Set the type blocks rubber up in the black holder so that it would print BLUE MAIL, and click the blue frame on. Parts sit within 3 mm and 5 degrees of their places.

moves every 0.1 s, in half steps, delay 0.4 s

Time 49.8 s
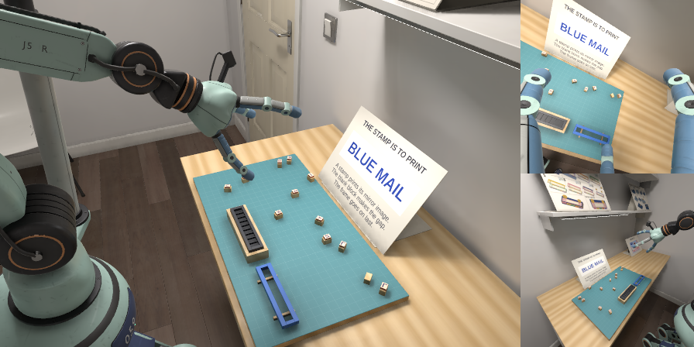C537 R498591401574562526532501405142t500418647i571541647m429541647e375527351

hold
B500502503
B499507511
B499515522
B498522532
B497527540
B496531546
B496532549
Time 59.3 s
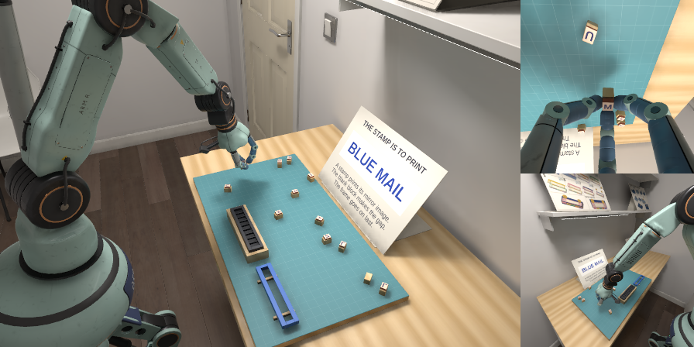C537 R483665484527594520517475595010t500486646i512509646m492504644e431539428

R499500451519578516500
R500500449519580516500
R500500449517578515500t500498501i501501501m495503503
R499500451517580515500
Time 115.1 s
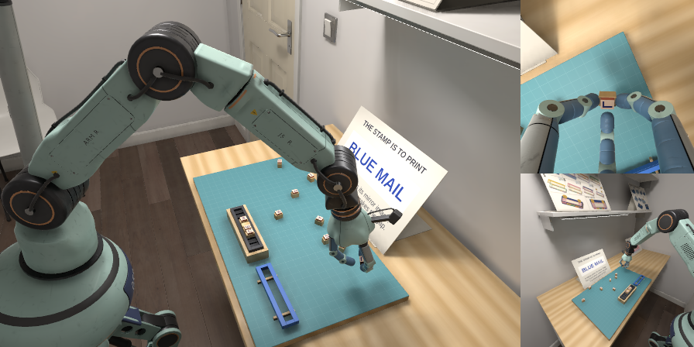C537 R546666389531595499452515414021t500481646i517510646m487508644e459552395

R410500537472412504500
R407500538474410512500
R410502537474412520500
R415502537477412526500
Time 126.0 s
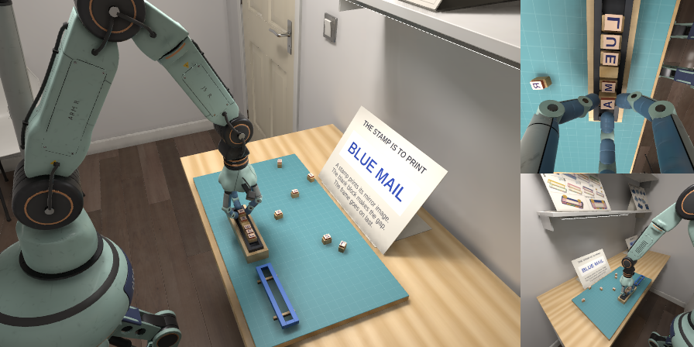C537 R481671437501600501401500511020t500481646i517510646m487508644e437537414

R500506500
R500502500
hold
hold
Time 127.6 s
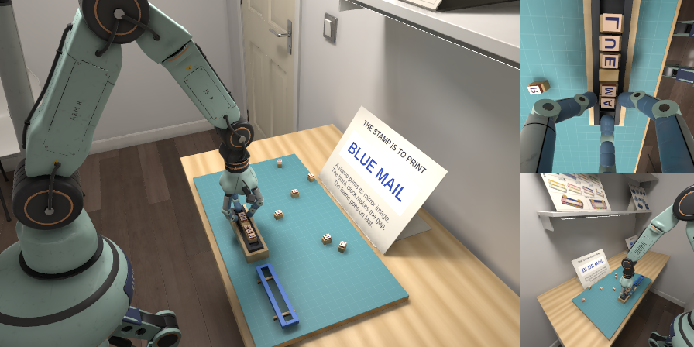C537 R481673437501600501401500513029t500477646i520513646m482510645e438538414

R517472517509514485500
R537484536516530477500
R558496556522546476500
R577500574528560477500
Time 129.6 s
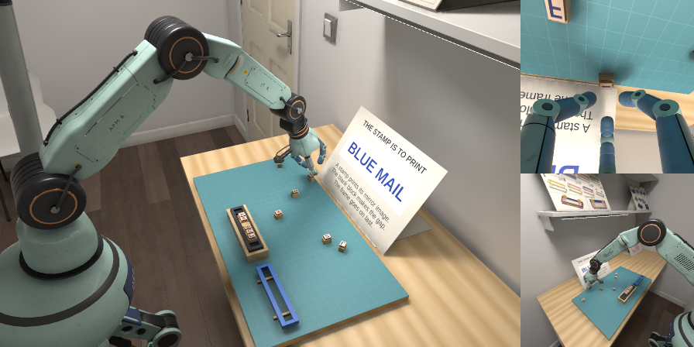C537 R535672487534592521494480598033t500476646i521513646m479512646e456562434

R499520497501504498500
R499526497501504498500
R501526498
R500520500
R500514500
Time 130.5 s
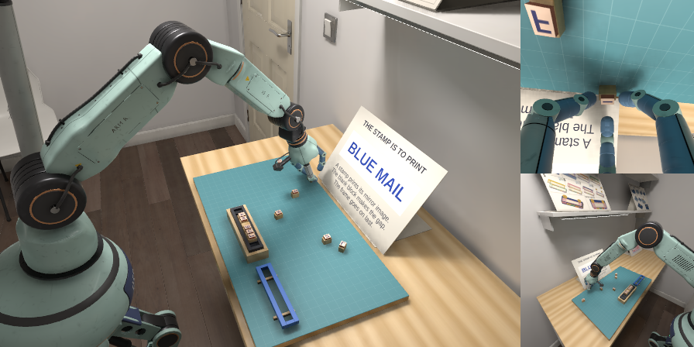C537 R535678486536591521496479598033t500476646i521513646m479512646e458565435

Rt500504500m504498500
Rt500501500i498499499m502499499
Rt500504499i495497498m505497498
hold
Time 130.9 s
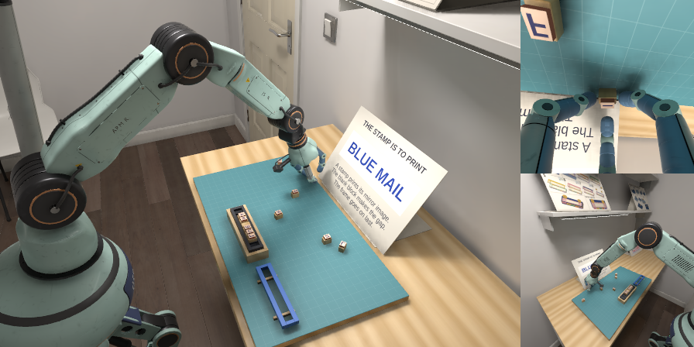C537 R534679486536591521496479598032t500477646i521512646m480512647e458565435

Rt500504498i495496498m504497498
R500492500t500504498m503498499
R500484500
R500476500t500504499
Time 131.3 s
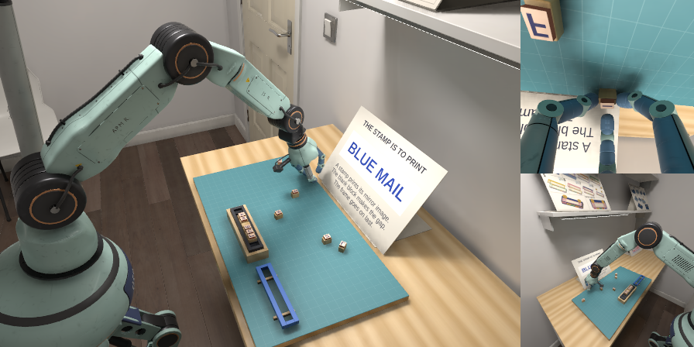C537 R534679486536591521496479598024t500480646i518511646m484510646e458565435

R500474500i497495498
R500482500
hold
hold
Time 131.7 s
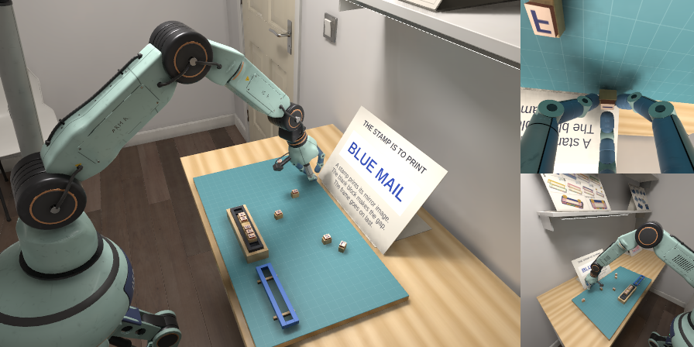C537 R535677486536591521496479598019t500481646i516511646m488507644e457564435

R500488500
R500476500
R498466499501504503500
R497462498504510505500
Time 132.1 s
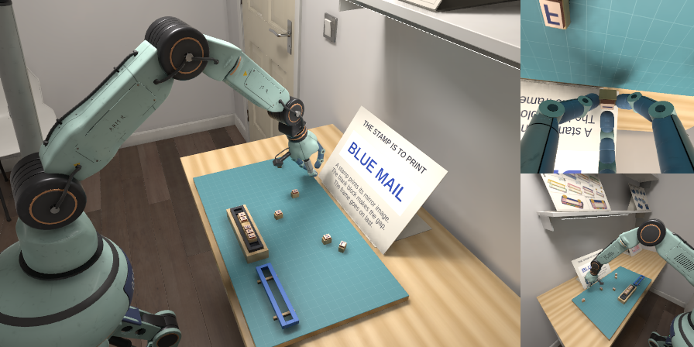C537 R534674486536591521496479598019t500481646i516511646m489506644e456562434

R489472491509524508500
R483484483517542515500
R474494477523560521500
R469498474526572523500
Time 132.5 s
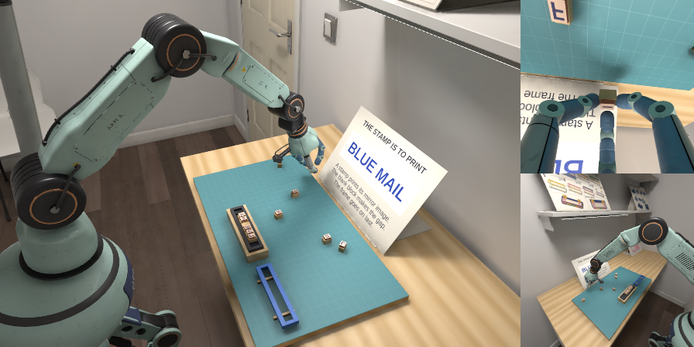C537 R534669486536591521497479598019t500481646i516511646m489506644e455560433

R466500471528580524500i497494498
R467500469527582525500
R467500469526582527500
R465500469526584527500
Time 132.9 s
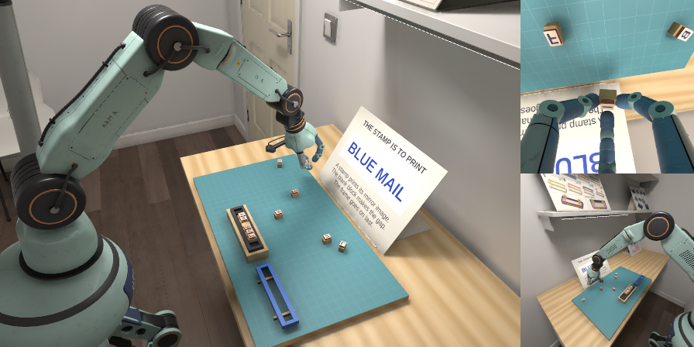C537 R531665483533592522529469591019t500481646i516511646m489506644e452555430

R465500472524582526500
R466500471522582525500
R465500469521584527500
R465500469523584528500
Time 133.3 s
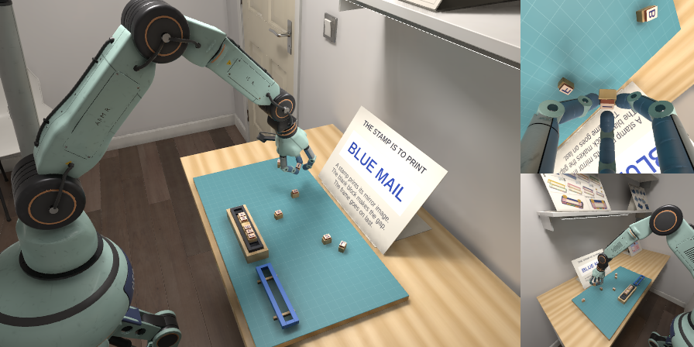C537 R523665476529593522580464548019t500481646i517510646m489506644e449550426

R465500469521584527500
R466500471519584527500
R466498471519586527500
R466500471517584526500
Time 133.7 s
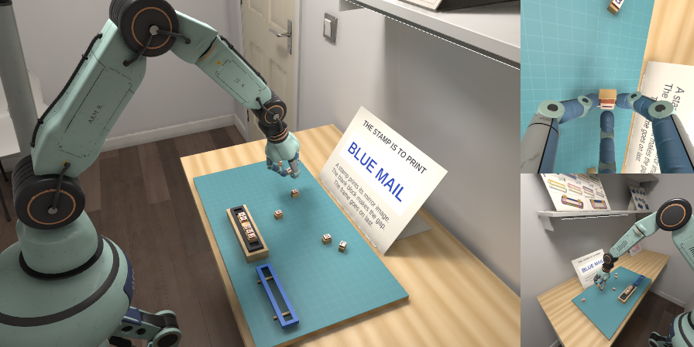C537 R515665470525594523596479484019t500481646i517510646m489506644e446546423

R465500469517584526500
R465500469516584528500
R466500471514584527500
R466500471513584529500
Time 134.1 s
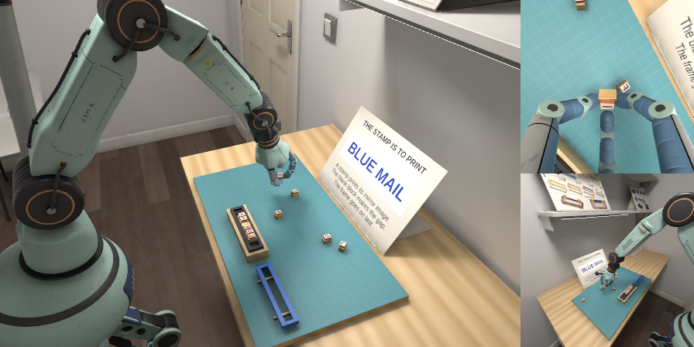C537 R507665463520595524568504427019t500481646i517510646m489506644e443542419

R466500471513584529500
R465500469511584528500i498495499
R465500469511586528500
R466500471510584529500
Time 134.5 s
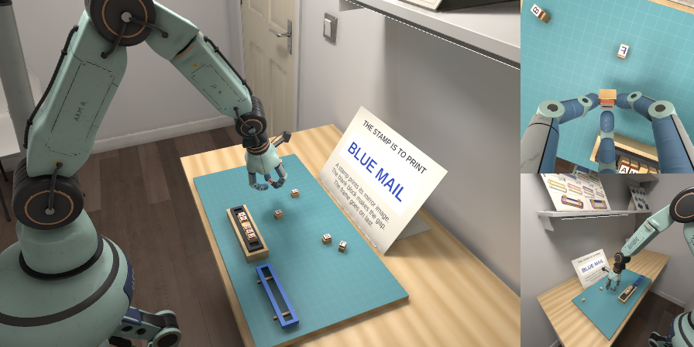C537 R499665457516596524508523403019t500481646i517510646m489506644e439539416

R466500471510584534500
R467500469510584541500
R469502470510578546500
R472506474508572549500i495495498
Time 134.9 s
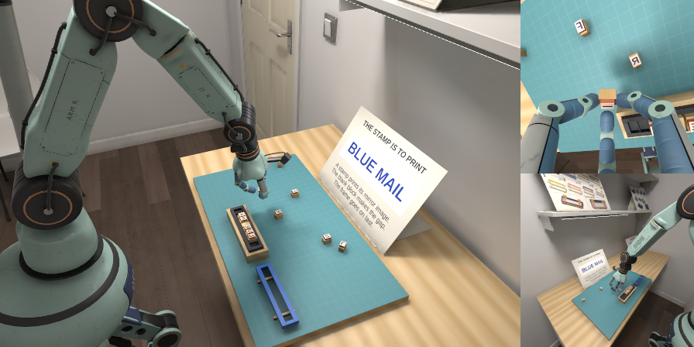C537 R492665450512596525443528422019t500481646i518510647m489506644e436536412

R477512479508556545500
R486518485506536536500
R495518492504518524500
R499516497503506511500
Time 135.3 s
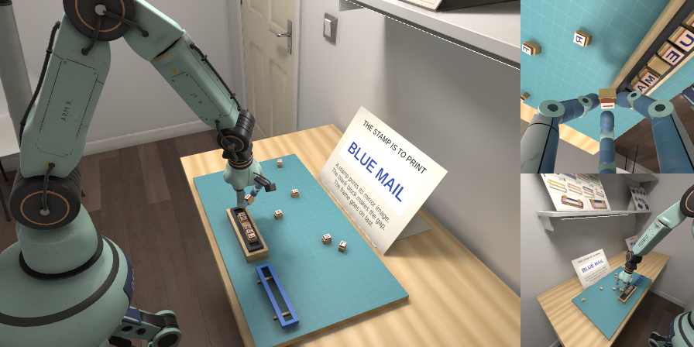C537 R484665443500596529404508474020t500481646i518510647m489506644e435535409

hold
hold
hold
R501502498500506500500
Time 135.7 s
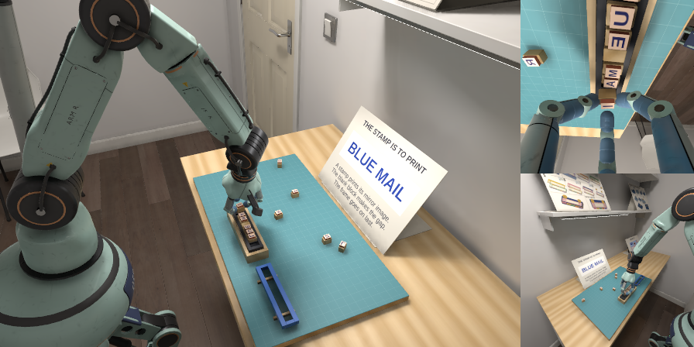C537 R480668440485592537402482504019t500481646i518510647m489506644e442539407

R500504496500510500500
R499504497500508500500
R499504497
R500506500
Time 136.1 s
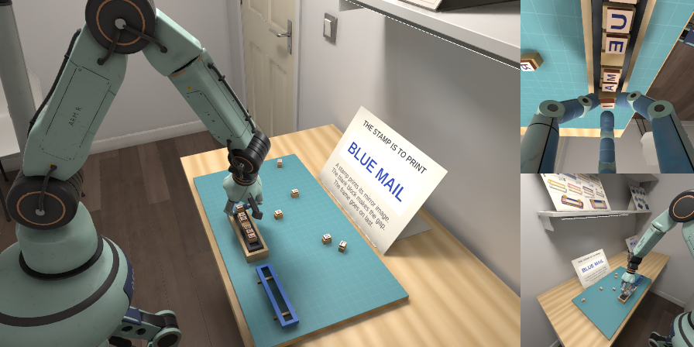C537 R480669440483591537402480504019t500481646i518510647m489506644e444539407

R500506500
R500506500
R500508500
hold
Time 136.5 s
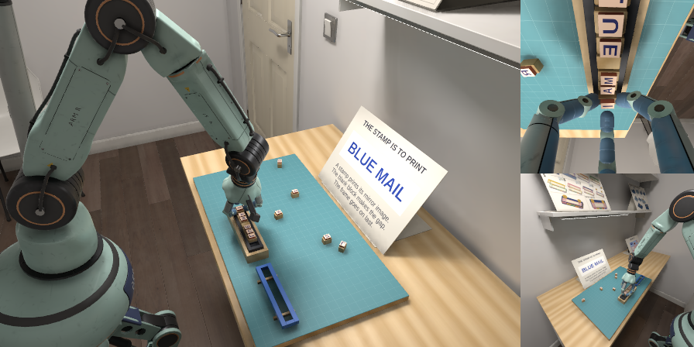C537 R480670439485591538402480510019t500481646i518510647m489506644e444539407

hold
Rt500503499i497496498
Rt500501500i499499500
Rt500499500i501501500m499501500
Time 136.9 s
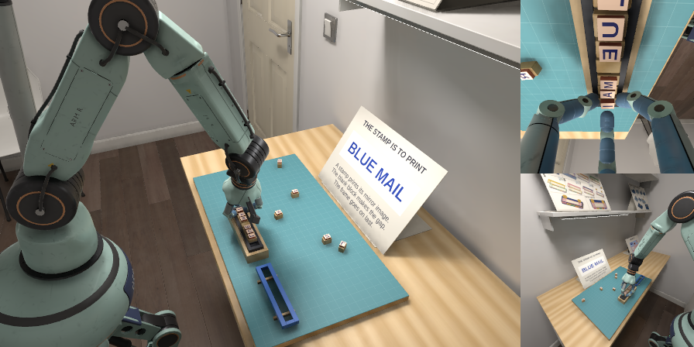C537 R480672439485591538402480510019t500481646i517510647m489506644e445540407

Rt500496500i503501500m497502500
Rt500495500i504501500m496503500
Ri504501500m496502500
hold
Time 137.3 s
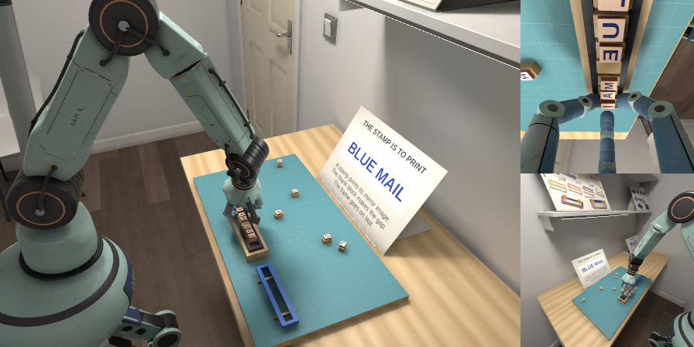C537 R480672439486591538402481510019t500481646i517511647m489506644e445540407

Rt500496501i504501500
R500500500t500496501i504501501
R500490500t500496501i504501501
R500480500t500496501
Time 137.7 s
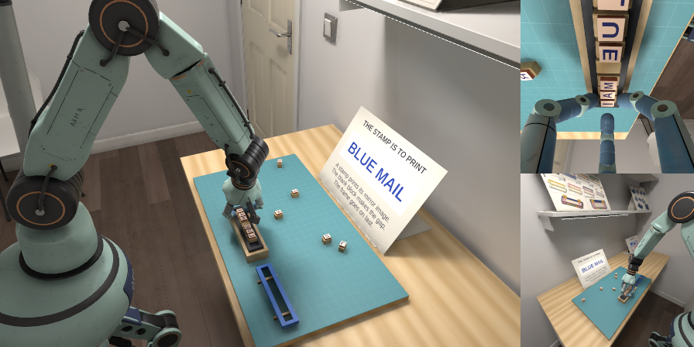C537 R480672439485591538402480510025t500479645i519512646m485509644e445540407

R502470504500498500500t500500501i500500501m498501501
R506466513499492497500t500501500i499499500m496502502
R515476537499478495500m496503502
R525490564500464493500m497502502
R536498592499448490500m498501501
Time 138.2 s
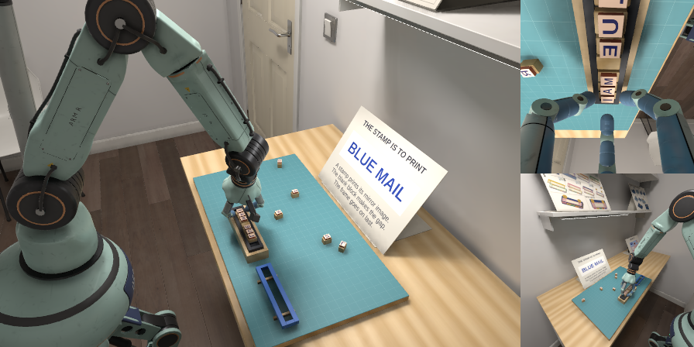C537 R480670439485591538402480510031t500475646i523513647m484509644e443539407

R544500610497436486500
R547500619493434484500
R547500624491434480500m499501500
R546500621490436478500
